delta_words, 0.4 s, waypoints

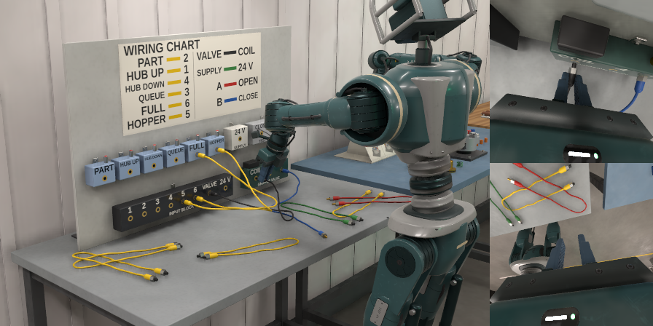R 485 447 2193, 19 96 -18, 68 0 74, 27. L 60 645 2204, -30 91 29, 68 -1 73, 13. Base. Camera 723, 0 26 97, 100 1 0

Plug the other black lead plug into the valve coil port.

R right 0 tipleft 1 open 1 L left 5 away 5 ccw 1 close 12 B500500500
